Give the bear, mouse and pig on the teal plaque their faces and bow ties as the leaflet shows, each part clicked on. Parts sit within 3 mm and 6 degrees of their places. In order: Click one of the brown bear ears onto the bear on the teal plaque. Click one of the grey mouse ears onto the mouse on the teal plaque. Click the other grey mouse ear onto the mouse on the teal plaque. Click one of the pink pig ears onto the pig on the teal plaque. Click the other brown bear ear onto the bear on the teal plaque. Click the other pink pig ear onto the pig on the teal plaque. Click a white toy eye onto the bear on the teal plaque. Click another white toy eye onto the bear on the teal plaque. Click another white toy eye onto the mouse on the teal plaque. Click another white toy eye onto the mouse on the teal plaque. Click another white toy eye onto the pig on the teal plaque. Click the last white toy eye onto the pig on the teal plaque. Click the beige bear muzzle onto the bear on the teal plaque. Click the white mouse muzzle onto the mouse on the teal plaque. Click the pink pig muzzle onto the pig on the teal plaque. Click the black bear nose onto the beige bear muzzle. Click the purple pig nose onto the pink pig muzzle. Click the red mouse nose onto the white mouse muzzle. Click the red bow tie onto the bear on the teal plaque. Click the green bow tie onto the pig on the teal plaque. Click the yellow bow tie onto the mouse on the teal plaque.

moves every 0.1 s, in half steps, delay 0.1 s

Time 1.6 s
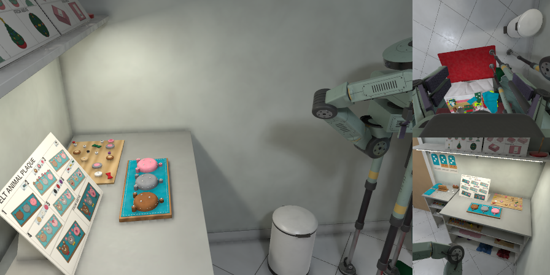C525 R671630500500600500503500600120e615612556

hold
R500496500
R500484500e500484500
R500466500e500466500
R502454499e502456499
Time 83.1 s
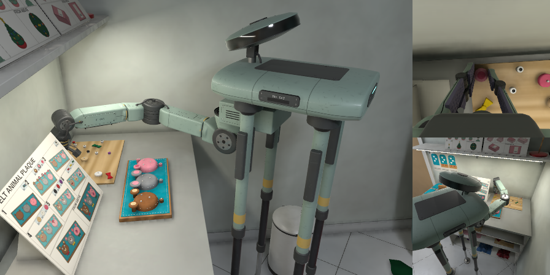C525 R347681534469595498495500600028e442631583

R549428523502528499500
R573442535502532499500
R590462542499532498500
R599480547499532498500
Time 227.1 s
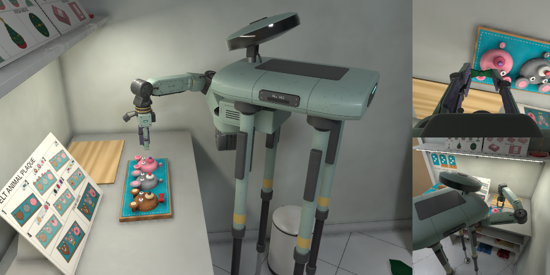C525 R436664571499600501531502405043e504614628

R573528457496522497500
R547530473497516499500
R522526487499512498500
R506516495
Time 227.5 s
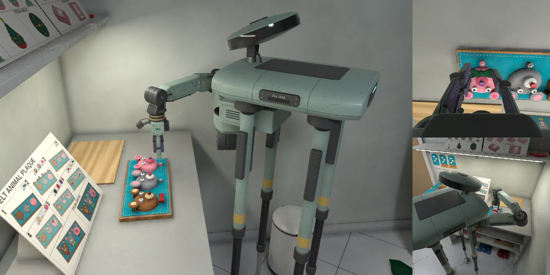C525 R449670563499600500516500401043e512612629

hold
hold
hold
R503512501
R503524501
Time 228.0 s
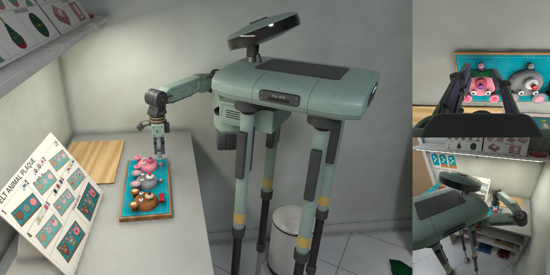C525 R450672563500600500514500401043e512612629

R503524501
R501518502
R500514500
R500512500
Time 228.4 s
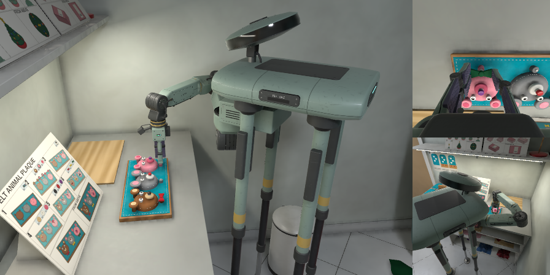C525 R450676563500600500515500401043e512614629

R500512500
R500516500
R500518500
R500524500500500500500
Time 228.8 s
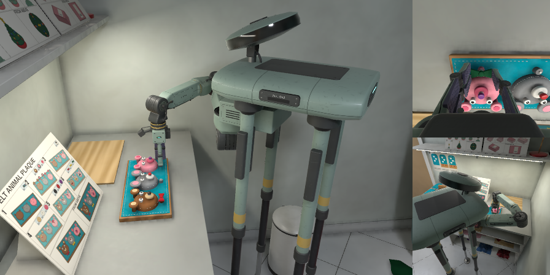C525 R450678563500600500514500401043e511615630

R500524500
hold
hold
R500512500500500500508
R500500500
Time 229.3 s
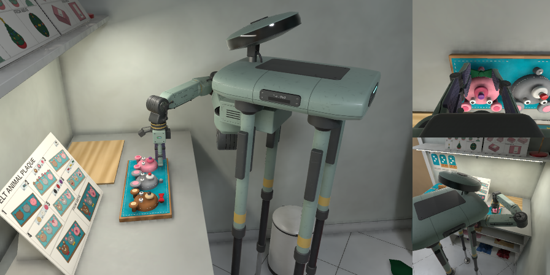C525 R450678563499600500515500401043e511615630

R500498500
hold
hold
hold
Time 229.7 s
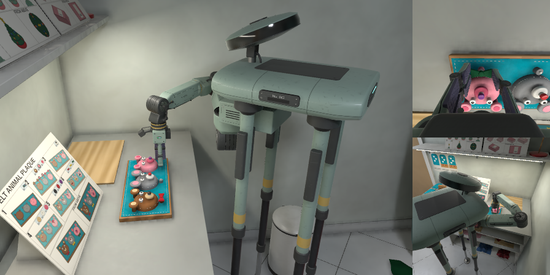C525 R450679563499600500514500401044e512615630

R500496500
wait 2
R500498500500500500510
R500500500500500500507
hold
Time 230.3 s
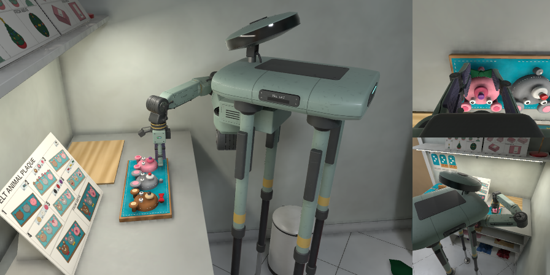C525 R450679563500600500515500401044e512615630

hold
hold
R500498500
R500488500
R497472499500500500503
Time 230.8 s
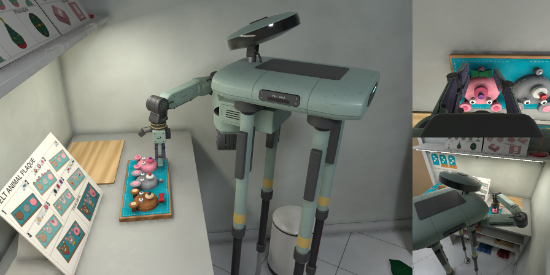C525 R450678563499600500515500401051e512615630

R483454493500492500500
R460444486500484500500
R431454478502476499500
R407474470499474498500
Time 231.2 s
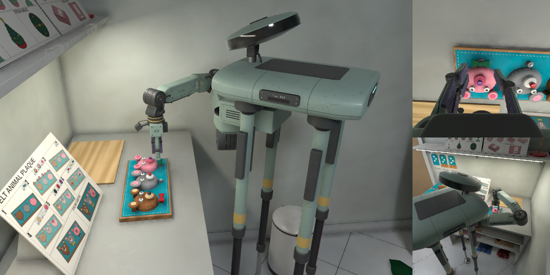C525 R446669562499600500520500402054e508611628

R394488465500472500500
R394496465501472502500
R396502465501472502500
R391506465501472502500
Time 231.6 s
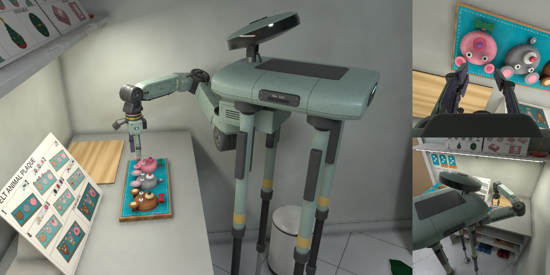C525 R422665554500600500543500410054e481611618

R394508465499472503500
R395508467499472503500
R395508467501472502500
R394510465501472502500
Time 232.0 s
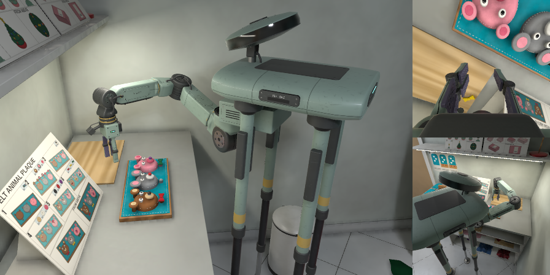C525 R401666547501600500559499419054e467613609

R394514465499472503500
R397520468499472503500
R411530473500476504500
R429538477502478504500
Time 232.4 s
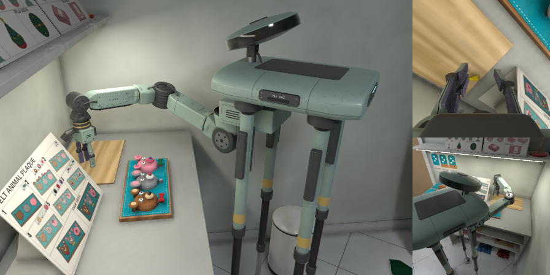C525 R376670539502600499576498435054e448620589

R455538486502484504500
R478530495502490504500
R494516501499496503500
hold
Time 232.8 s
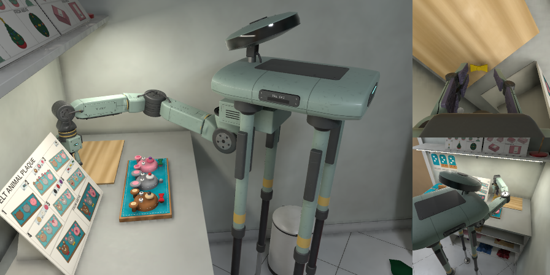C525 R368677536500600500583500443054e444623584

hold
hold
R498510501
R496522502
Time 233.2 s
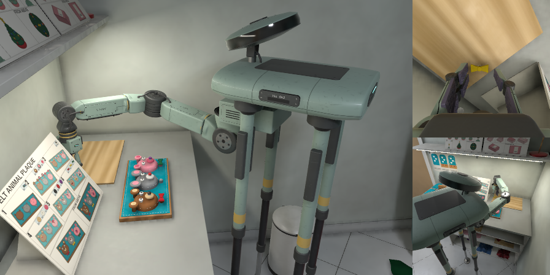C525 R368677537500600500583500444054e444623584

R496528502
R496526500
R497522499
R500516500
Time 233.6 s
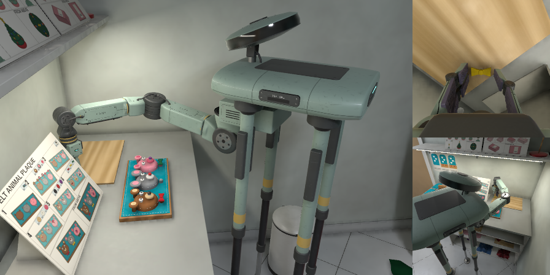C525 R367683537500600500583500444054e443627584

hold
hold
hold
R500500500500502500479
hold
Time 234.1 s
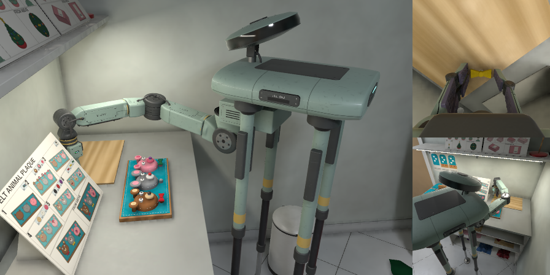C525 R367684537500600500582500443054e444627585

hold
hold
hold
hold
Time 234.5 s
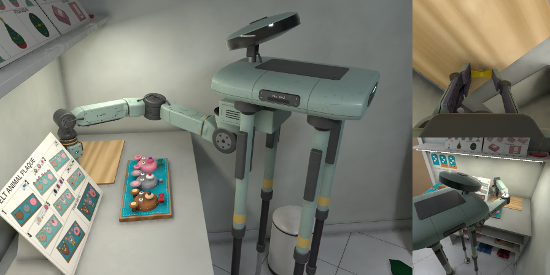C525 R367684537500600500582500443044e444627585

hold
hold
hold
hold
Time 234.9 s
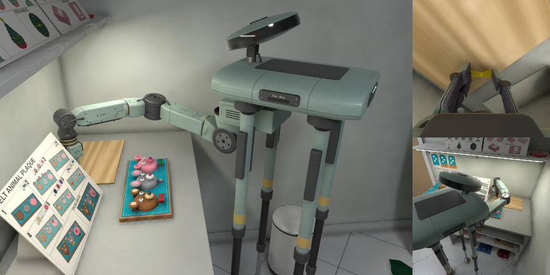C525 R367684537500600500582500443043e444627585

R500488500
R500474500
R505452502500506500500
R515434504500512500500
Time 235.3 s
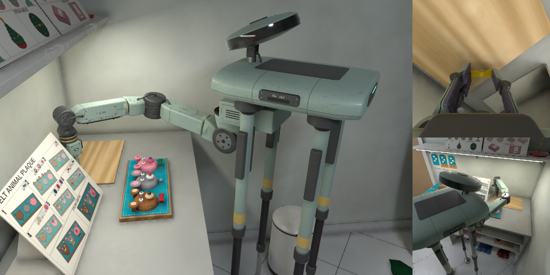C525 R367680537500600500582500442043e444626585

R541428511500518500500
R569432517500524500500
R590452525501526497500
R603472527501526497500e560480571
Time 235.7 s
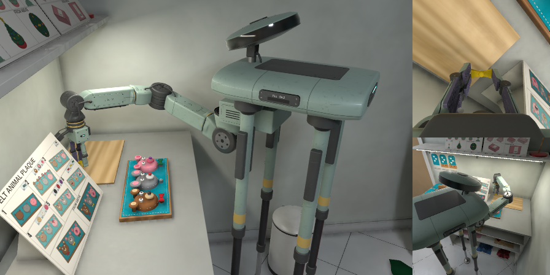C525 R380665540499600500570501429043e453615594

R609490526499526498500e565488573
R612498523498526496500
R614500513498524496500
R611502503498524496500
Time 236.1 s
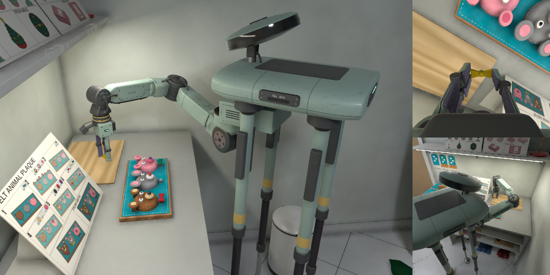C525 R401663545499600500558501418043e464613606

R612502492501526497500
R614500482501526497500
R609500473498524496500e532510524
R608502465498526496500e521516521
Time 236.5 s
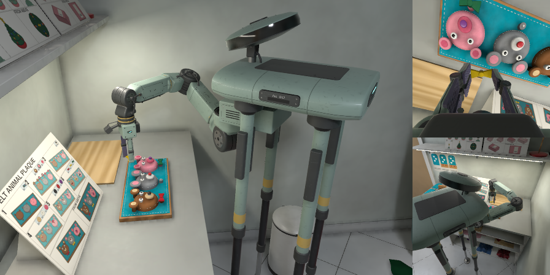C525 R428663541499600501539501408043e479609616

R605508459499526498500e519498511
R600512459499524498500e510500506
R587522464498522496500e494520505
R568532471498520496500e489518501
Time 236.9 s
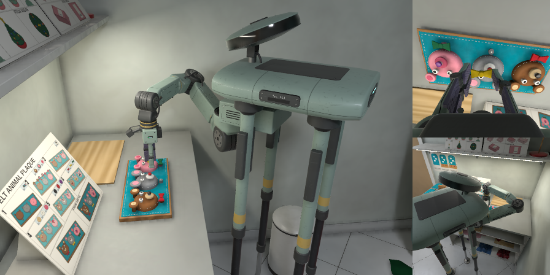C525 R448665534499600501524501403043e482609618

R540530482499512498500
R520524490499508498500
R505514497
hold
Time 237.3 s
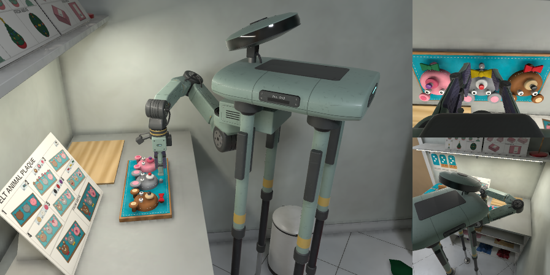C525 R455671531500600500515500401043e480611618

hold
hold
R499512498
R499524498
R499524498
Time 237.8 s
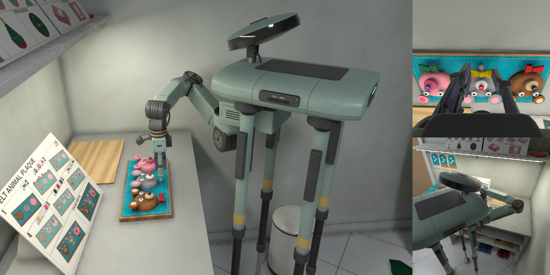C525 R455673531500600500515500401043e480612618

R500520500
R500514500
R500512500
R500512500
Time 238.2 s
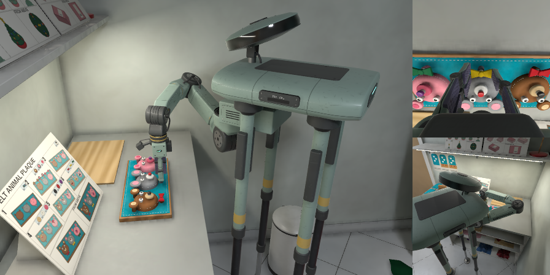C525 R455677531500600500515500401043e479613618

R500516500
R500518500
R500524500500500500500
R500524500
